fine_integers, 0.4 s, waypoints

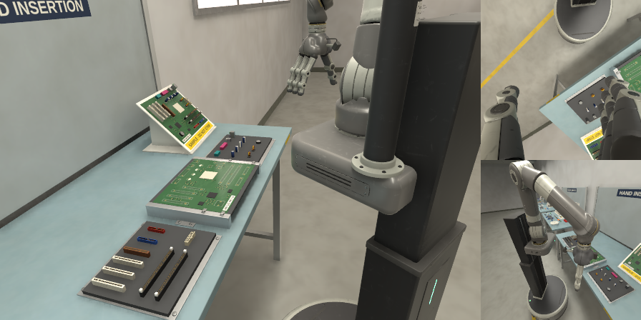R 436 -258 290, -1 0 -100, 14 99 -1, 152, tips 0 -92 176, 30 90 178, 0 90 178, -30 90 178. Base. Camera -321 658 575, 72 -53 -45, -61 -79 -6
43641,-25841,28960,-2158,-31269,74,15230,0,-9238,17603,3034,9016,17822,0,9017,17822,-3034,9017,17821,0,0,0

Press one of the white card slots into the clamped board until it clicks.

48470,-12268,27940,-4031,-31180,5,15230,0,-9233,17606,3034,9011,17824,0,9011,17824,-3034,9011,17824,-8,0,2
